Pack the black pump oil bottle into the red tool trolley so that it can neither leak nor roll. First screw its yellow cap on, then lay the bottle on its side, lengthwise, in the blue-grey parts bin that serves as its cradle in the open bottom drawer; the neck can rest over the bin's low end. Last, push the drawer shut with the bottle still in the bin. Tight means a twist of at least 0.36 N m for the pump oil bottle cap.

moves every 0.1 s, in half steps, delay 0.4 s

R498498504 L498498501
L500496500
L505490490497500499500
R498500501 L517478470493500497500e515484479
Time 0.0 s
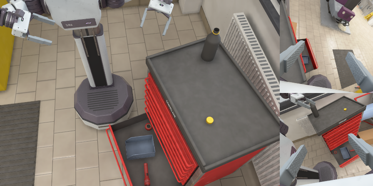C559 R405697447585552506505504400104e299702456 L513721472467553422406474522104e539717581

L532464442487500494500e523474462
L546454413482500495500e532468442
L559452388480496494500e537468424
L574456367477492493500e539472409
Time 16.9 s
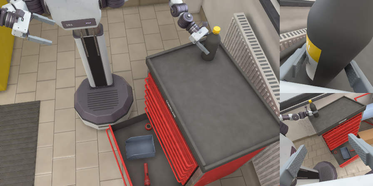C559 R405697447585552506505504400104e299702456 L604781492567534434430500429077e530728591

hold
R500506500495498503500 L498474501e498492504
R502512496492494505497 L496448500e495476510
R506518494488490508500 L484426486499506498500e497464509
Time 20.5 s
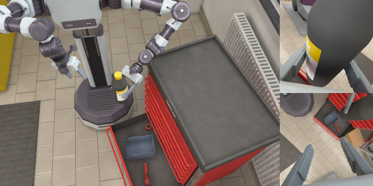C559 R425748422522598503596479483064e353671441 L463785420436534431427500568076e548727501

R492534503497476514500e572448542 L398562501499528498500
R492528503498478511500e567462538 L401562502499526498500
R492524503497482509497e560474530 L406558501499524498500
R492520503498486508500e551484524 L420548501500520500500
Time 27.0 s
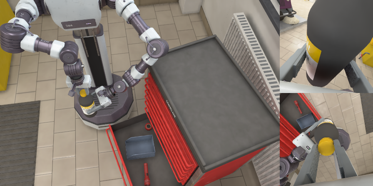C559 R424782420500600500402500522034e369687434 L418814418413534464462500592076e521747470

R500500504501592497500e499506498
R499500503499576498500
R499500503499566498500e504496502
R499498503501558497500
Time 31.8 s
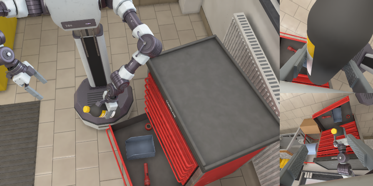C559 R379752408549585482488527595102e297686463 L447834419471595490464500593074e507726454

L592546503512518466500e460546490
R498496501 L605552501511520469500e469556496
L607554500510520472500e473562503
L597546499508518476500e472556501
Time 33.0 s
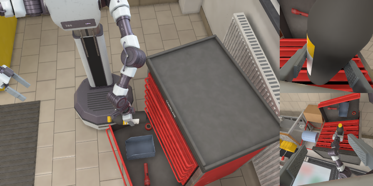C559 R365750405561576478481541589102e287695474 L485854418522597508488495599074e490741450

R505498504 L502496503
R507498503 L503496505
hold
hold
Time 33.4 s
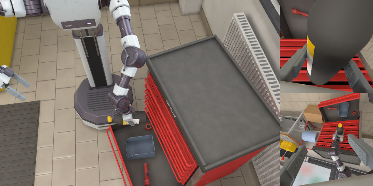C559 R366750405560576478481541589102e287694474 L485854418522597508488495599074e490741450

hold
hold
hold
R502504503e506500494 L502500503e492508498
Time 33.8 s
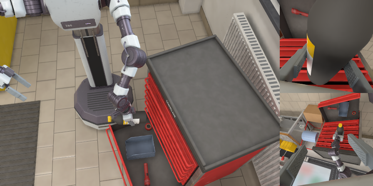C559 R366750404560576478481541589102e287694473 L485854418522597508488495599074e491741450

R503510505e506508494 L502508503e492516498
R503520505e506518494 L502516503e492524498
R502526503e506528494 L501524502e492532498
R501534502e506534494 L501530502e491538497
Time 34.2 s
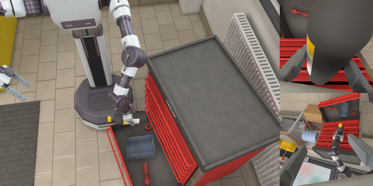C559 R366750404560576478481541589102e287694473 L485855418522597508488495599074e491742450

R499542503e506540494 L499540503e489546498
R500546504e503542493 L499544503e489548498
R502542503e504540495 L499538503e490546499
R503536505e506536494 L501532502e493540497
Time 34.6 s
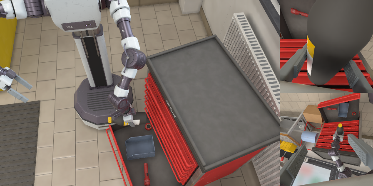C559 R366755405560576478481541589102e287699473 L485860418522597508488495599074e490747450

R502536503e506538494 L501532502e493540497
R500536504e506538494 L502534503e493542497
R500536504e506538494 L501532502e493540497
R502534503e506536494 L501530502e494540499
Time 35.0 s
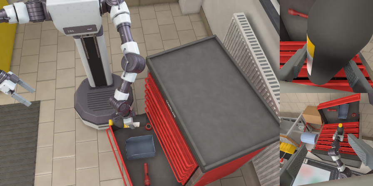C559 R366764404561576478481541589102e287707473 L485869418522597508488495599074e490755451

R502536503e506536494 L501532502e493540497
R502536503e506538494 L500534504e493542497
R502536503e506538494 L502536503e493542497
R502538503e506540494 L499534503e493542497
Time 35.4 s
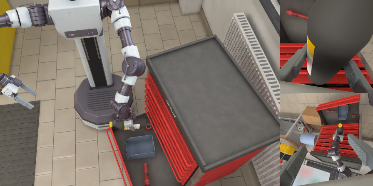C559 R366771405560576478481541589102e287713473 L485875418522597508488495599074e490761451

R500538504e506540494 L501536502e493544497
R500540504e504542495 L499536503e493544497
R502536503e506538494 L501534502e494542499
R502536503e506538494 L501534502e493542497
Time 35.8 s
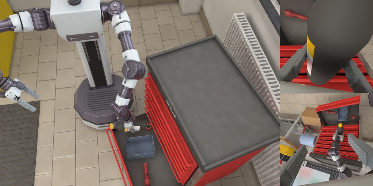C559 R366778405560576478481541589102e287721473 L485883418522597508488495599074e490769451

R501538502e506540494 L501536502e493544497
R499542503e506542494 L500538504e493546497
R501538502e506540494 L499534503e494542499
R502534503e506536494 L501530502e496538498
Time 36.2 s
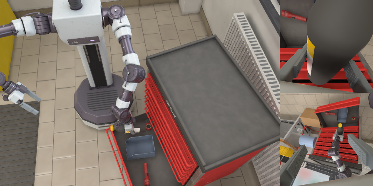C559 R366787405560576478481541589102e287730473 L485892418522597508488495599074e490779451

R502536503e504538495 L501532502e494542499
R502534503e504536495 L502532503e494540499
R502534503e504534495 L502532503e492538498
R500532504e504534495 L501530502e492536498
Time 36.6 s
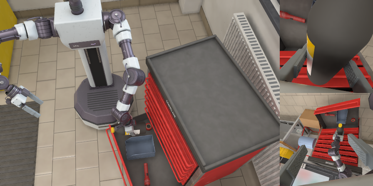C559 R366795405560576478481541589102e287738473 L485900418522597508488495599074e490786451

R500528504e504532495 L499526503e495532496
R501530502e506534494 L499528503e496536498
R501534502e506536494 L501532502e494540499
R502536503e506536494 L501534502e493542497
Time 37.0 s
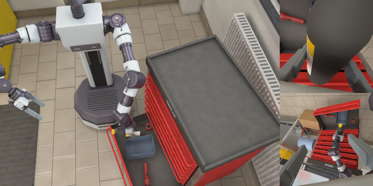C559 R366802405560576478481541589102e287745473 L485907418522597508488495599074e489794451

R502536503e504536495 L501532502e493540497
R502532503e504534495 L499530503e494538499
R502530503e504532495 L501526502e495534496
R501534502e504536495 L499532503e493538497
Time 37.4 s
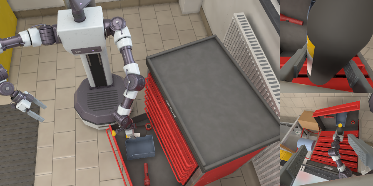C559 R366809405560577478481541589102e287753473 L485914418522597508488495599074e489801451

R501536502e504538495 L501534502e493540497
R499536503e504538495 L501532502e494542499
R500532504e504534495 L501528502e496538498
R502532503e504534495 L501530502e494538499
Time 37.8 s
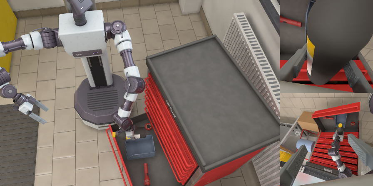C559 R366816405560576478481541589102e287759473 L485921418522597508488495599074e490807450

R502530503e506532494 L499530503e493536497
R501532502e506534494 L501530502e493536497
R501532502e504534495 L499528503e496536498
R502532503e504534495 L501528502e496538498
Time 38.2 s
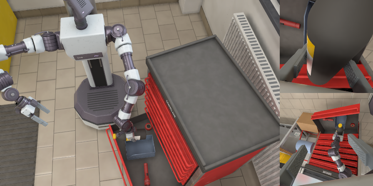C559 R366823405560576478481541589102e287767473 L485928418522597508488495599074e490815451

R502534503e504534495 L501532502e494538499
R502532503e504534495 L501530502e493538497
R501530502e504532495 L499528503e496534498
R499522503e505530497 L498520501e501530497
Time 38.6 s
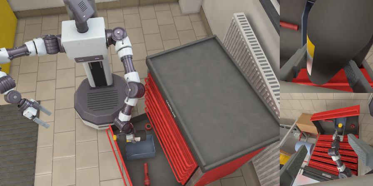C559 R366830405560576478481541589102e287773473 L485934418522597508488495599074e490821451

R499516503e505524497 L501512502e501522497
Re504516495 Le501514497
L501498502
hold
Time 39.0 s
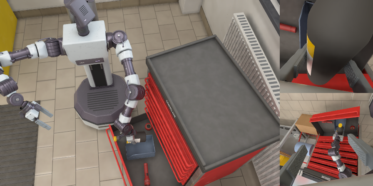C559 R366836405560576478481541589102e287778473 L485940418522597508488495599074e490826451

hold
hold
L518506498501500497500
L533518493
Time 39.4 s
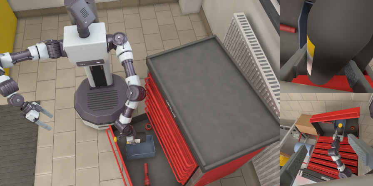C559 R366837405561576478481541589102e287782473 L485942418522597508488495599074e491829450

L546526490501500497500
L547526489500500496500
L544524491
L540520491
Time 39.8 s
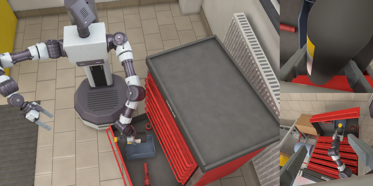C559 R366837405560576478481541589102e287782473 L488944418523597508488494599074e490831451

L526510495499502498500
hold
hold
hold
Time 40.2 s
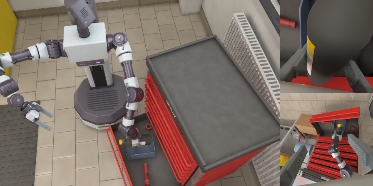C559 R366837405560576478481541589102e287782473 L496949415524597509488494599074e487837452

hold
R502502503e506500494 L499500503e498512501
R502512503e506510494 L499510503e498524501
R501528502e506528494 L499526503e497538502
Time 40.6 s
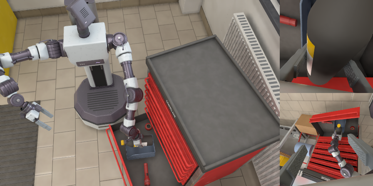C559 R366837405560576478481541589102e287782473 L498950415525596508489495599074e486837452

R501542502e503542493 L500540500e491548501
R501556502e503550493 L501552502e484560501
R501552502e503548493 L501548502e487556501
R501546502e504544495 L499542503e491548501
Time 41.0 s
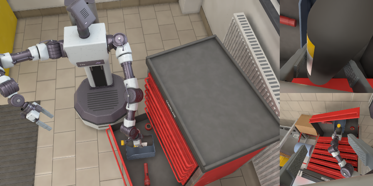C559 R366840405560577478481541589102e287784473 L498953415525597508488495599074e487841453

R502538503e504542495 L501536502e494544499
R500540504e504542495 L501536502e494544499
R499538503e504540495 L501536502e497542499
R501540502e504540495 L501536502e497542499
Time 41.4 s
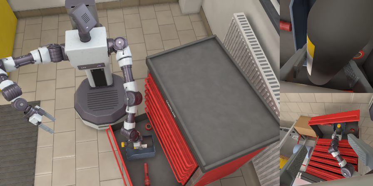C559 R366850405560576478481541589102e287793473 L498963415525596508488495599074e485851453

R501538502e504540495 L498536501e497542499
R502538503e504542495 L498534501e499542498
R501528502e504538495 L501526502e507534496
R501516502e505524497 L501512502e505524497
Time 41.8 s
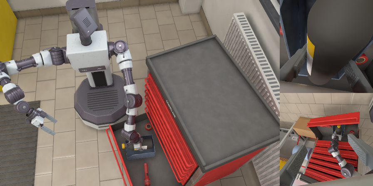C559 R366858405560576478481541589102e287802473 L498971415525596508489495599074e485860453

Re504508495 Le501510497
hold
hold
hold
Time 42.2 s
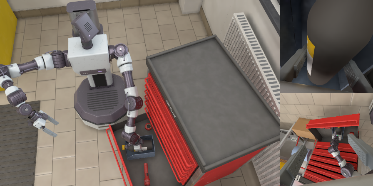C559 R366865405560576478481541589102e287809473 L498978415525596508488495599074e487866453

hold
L499504503
L499510503
L499514503
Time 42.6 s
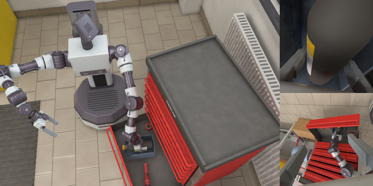C559 R366865405560576478481541589102e287809473 L498977415525596508488495599074e487866453

L501514502
L501516502
L500514500
L498508501
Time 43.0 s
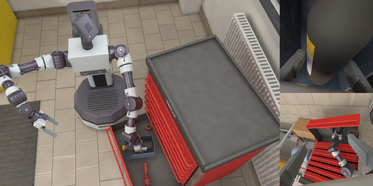C559 R366865405560576478481541589102e287809473 L498980415525596508488495599074e485868453

hold
hold
hold
L500502504500500500517
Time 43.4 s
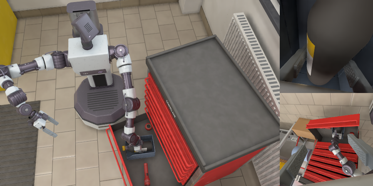C559 R366865405561576478481541589102e287809473 L498982415525596508488495599074e481872454

L499498506
L493480504
L487456501
R502496503 L477434498
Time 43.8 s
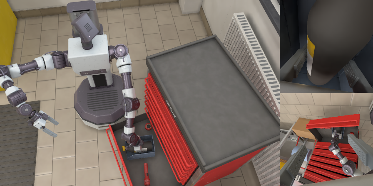C559 R366865405560576478481541589102e287809473 L498982415525596508488495599074e480872454

L468426499
L457418496
L447416496
L439414494
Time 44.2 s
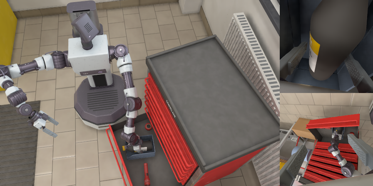C559 R366865405560576478481541589102e287809473 L496978415525596508488495599091e484868453

L435414494
L432418494
L436426493e465452482
L447442496e464454485
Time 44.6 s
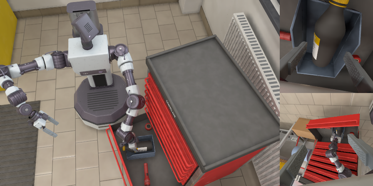C559 R366865405560576478481541589102e287809473 L487962414525596508488495599091e490855450

L460456497
L478474500
hold
hold
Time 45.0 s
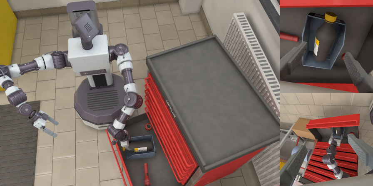C559 R366865405560576478481541589102e287809473 L473945412525596508488495599091e484842446

hold
hold
L480504491491496501486
L457508480482494502463
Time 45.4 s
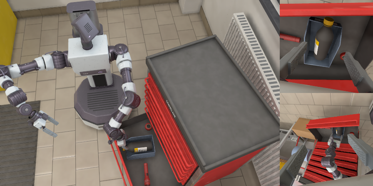C559 R366865405560576478481541589102e287809473 L471942412525596508488495599091e483840445

L432512468472490504500
L417514460464488504460
L413516456462488503460
L407520455462488503460
L409528454460488504460
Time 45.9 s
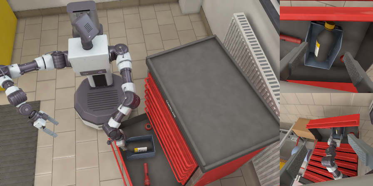C559 R366865405560576478481541589102e287809473 L467943410525597504486500599085e481841445

L414540458463488505460
L437560469470490505460
L458576479479494501500
L487584491488496500500
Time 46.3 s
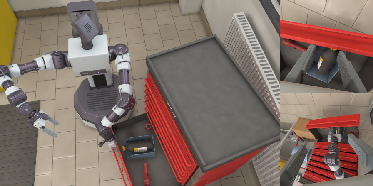C559 R366865405560576478481541589102e287809473 L448947400523595480477526594045e470846444

L504580502
L531562511499500498500
L545540519501502497500
L555518519502502496500
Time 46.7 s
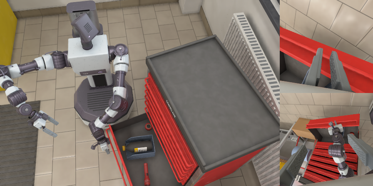C559 R366865405560576478481541589102e287809473 L437958395523591465471540587014e461855446

L556506524502500496500
L565500527507498493500
L585502536516496488500
R501498502 L595502541522496486500
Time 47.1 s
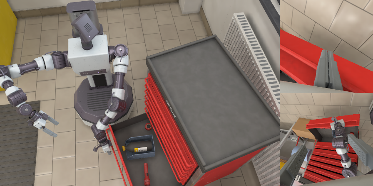C559 R366865405560576478481541589102e287809473 L441970396524590464471542586000e459864449

R501498502 L603502546524496485500
L608500547524496485500e544506505
L608500547524496485500e540510507
L607500548524494482500
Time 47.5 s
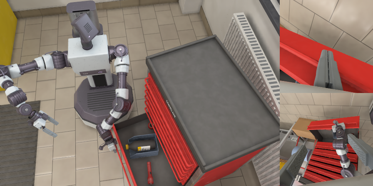C559 R366865405560576478481541589102e287809473 L454971402529591470472538588000e469863449

L607500548524492482500
L605498549526492481500
L607498548526492481500
L605498549526490481500
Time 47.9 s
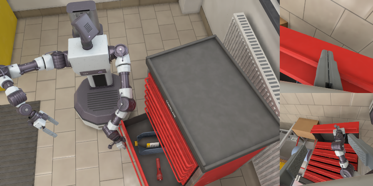C559 R366865405560576478481541589102e287809473 L473972410539591485473526593000e477864450

L601496547526490481500
L594496542523490480500
L587496539520492483500
L578496536515494486500
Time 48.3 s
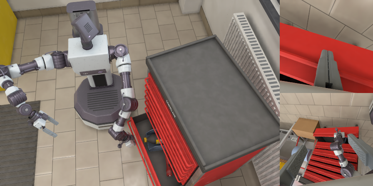C559 R366865405560576478481541589102e287809473 L493972419550586503471514595000e478867451

L567496531512496490500
L558496527507496493500
L547496522505498497500
L541496519
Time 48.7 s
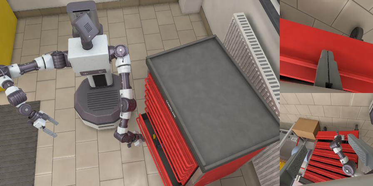C559 R366865405560576478481541589102e287809473 L509972426559579518466504594000e474872454

L537496517e546496506
L525496513
L512496507
hold
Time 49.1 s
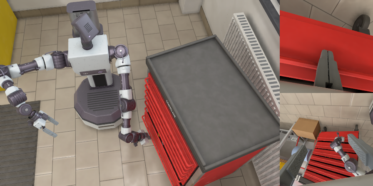C559 R366865405560576478481541589102e287809473 L521972432562574524464500593000e476877456

hold
hold
L482494495499500498504
L458492487499500498526
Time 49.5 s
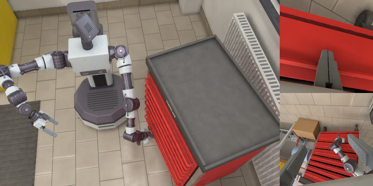C559 R366865405560576478481541589102e287809473 L525972433562574525464499593000e481876457

L427486483498500501500
L413478490498500501540
R501498502 L406466498498500501540
L408458512499500503540e497442469
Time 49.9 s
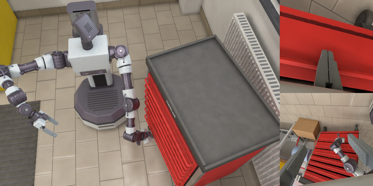C559 R366865405560576478481541589102e287809473 L524971432563574525464500593001e476878457

L417452522501500502540e492430465
L424448530502500499540e478430466
L434456526502498499540e470448476
L449466521502498499540e472462487
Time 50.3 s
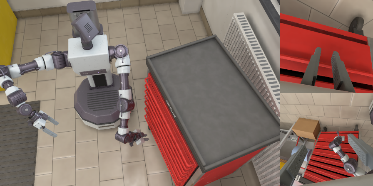C559 R366865405560576478481541589102e287809473 L507967430562575524464500593035e472871453

L468480513500498500538e478478492
hold
hold
hold
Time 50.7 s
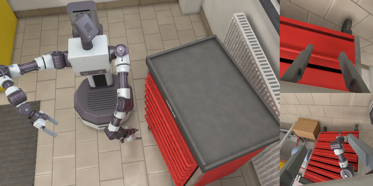C559 R366865405561576478481541589102e287809473 L492958434563574524464500593071e469859447

hold
hold
hold
L501498502
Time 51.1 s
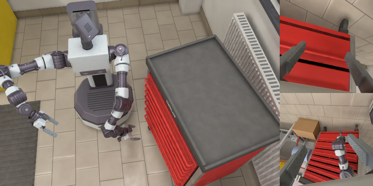C559 R366865405560576478481541589102e287809473 L490957435563574524464501593104e467858447

hold
hold
hold
hold
